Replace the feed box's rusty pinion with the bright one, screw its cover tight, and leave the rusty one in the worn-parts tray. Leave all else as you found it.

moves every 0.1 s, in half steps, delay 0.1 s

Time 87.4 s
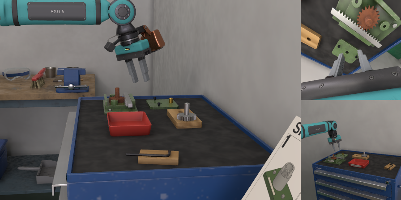C513 R490561565530595504424521562036

R419500477544586469500
R427508479546578471500
R438520482541566474500
R464536488530544484500
R485544494517524490500
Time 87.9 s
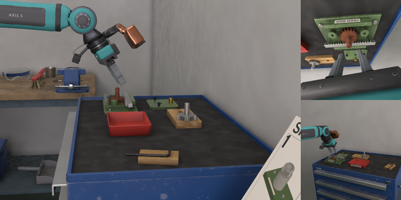C513 R475562561553585507476507597036

R502544499
R506536502
R504522501
hold
hold
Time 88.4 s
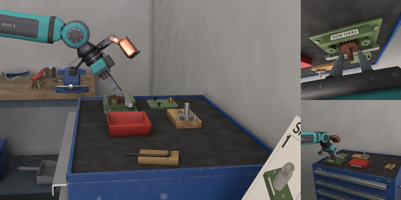C513 R474571560557582508487500599036

hold
hold
R498496499500502500464
hold
hold
hold
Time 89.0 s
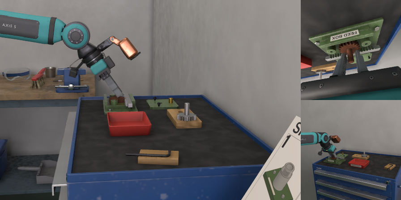C513 R475571560557582507487500599014

R498498501
hold
R498496501
R498490501
R498480501
R498470501
R498460501
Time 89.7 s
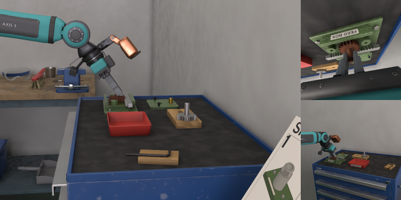C513 R475570560557582507488500599013

R498454501
R499446496
R499442489
R503446470500504500500
R508460442500510500500
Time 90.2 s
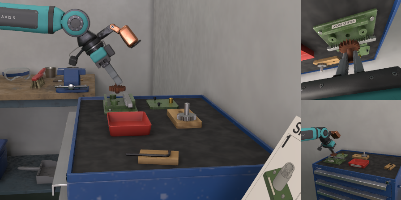C513 R475560559557582507488500599013

R518476409500516500500
R523490384500520500500
R526496366498522499500
R527498356498524499500
R527498354498524499500
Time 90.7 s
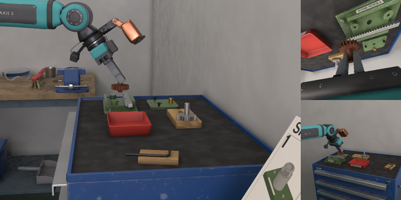C513 R479557539557582501499499600013

R526498360498524499500
R524500372498522499500
R520502387498520499500
R517506403499518498500
R512514420499514498500
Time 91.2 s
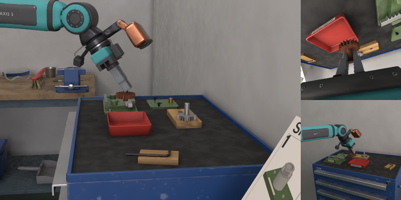C513 R485557512556582492515500599013

R510522443499510498500
R504526464498506499500
R501522482
hold
hold
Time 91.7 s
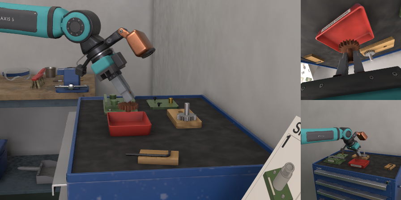C513 R487563502556582488520500598013

R498498501
hold
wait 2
R496514501
R494532498
R494544498
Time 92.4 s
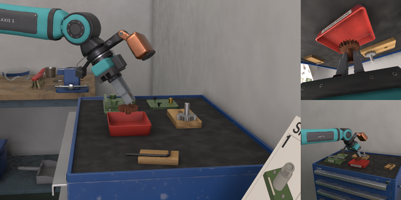C513 R487564502556582488520500598013

R496542499
R498532501
R498522501
R497512503
R498504501500500500523
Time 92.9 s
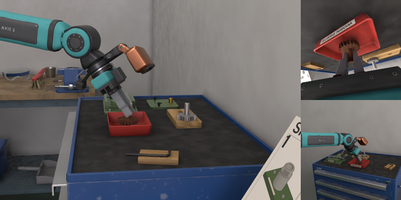C513 R486572502556582488520500598013

hold
hold
R498498501
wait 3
R499468502
R509440505
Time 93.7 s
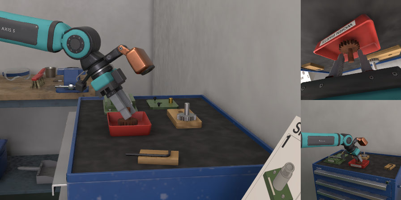C513 R486573502556582488520500598036

R543424517501498498500
R581432529501494498500
R616454539499492498500
R629472545499490496500
R625484544499490496500
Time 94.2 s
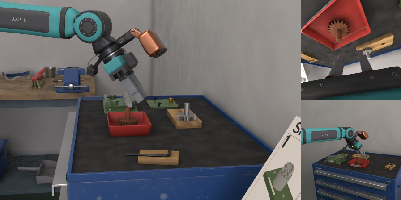C513 R497561505557582490518500598036

R613488541499492496500
R596492534499492496500
R579498529
R557508520
R538516513501498498500
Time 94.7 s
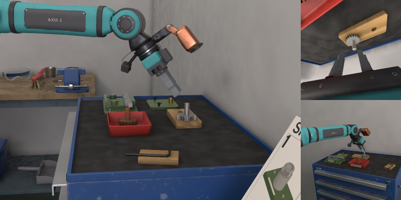C513 R520560513559580492512500599036

R519516506
hold
hold
hold
hold
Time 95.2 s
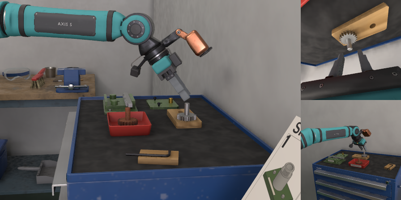C513 R525563515559580493512500599036

R500514500
R504530501
R506542500
R506540500
R504532501
R504526501
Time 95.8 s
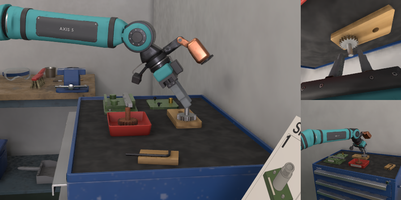C513 R527569514559580493512500599036

hold
hold
R498500501
hold
hold
hold
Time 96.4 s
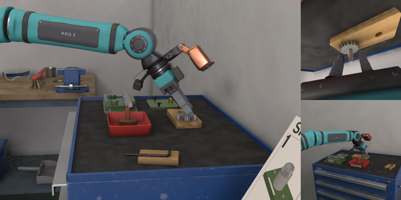C513 R527572514560580493512500599036

R498496501500500500464
hold
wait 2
R498494501
R498488501
R498478501
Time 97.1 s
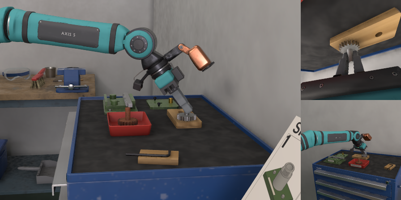C513 R527572514559580493512500599013

R498468501
R498462501
R498456501
R492454506501498498500
R484454512
